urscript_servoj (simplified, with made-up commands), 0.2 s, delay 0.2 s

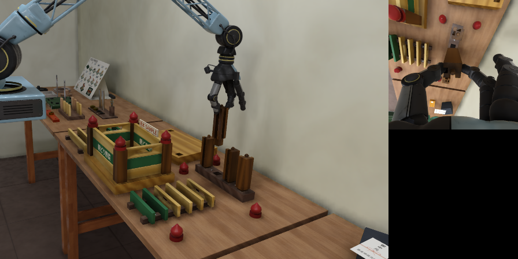R joints 17 44 1 80 -1 56 -26, 813 -226 314, 1 0 -100, 99 17 0, 31, tips 0 -28 175, 30 98 175, 0 26 177, -30 99 175. Torso joints 666. Base. Camera -97 -1284 648, 57 77 -30, 82 -57 7
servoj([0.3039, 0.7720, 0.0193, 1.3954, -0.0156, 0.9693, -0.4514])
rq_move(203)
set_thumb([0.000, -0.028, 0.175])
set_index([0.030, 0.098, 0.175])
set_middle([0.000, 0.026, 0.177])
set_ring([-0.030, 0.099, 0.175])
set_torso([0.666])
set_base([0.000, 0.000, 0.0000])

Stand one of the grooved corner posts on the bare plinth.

servoj([0.2753, 0.6778, 0.0942, 1.4465, -0.0677, 1.0198, -0.6277])
rq_move(229)
set_thumb([0.000, -0.004, 0.166])
set_index([0.030, 0.094, 0.176])
set_middle([0.000, -0.010, 0.161])
set_ring([-0.030, 0.094, 0.176])
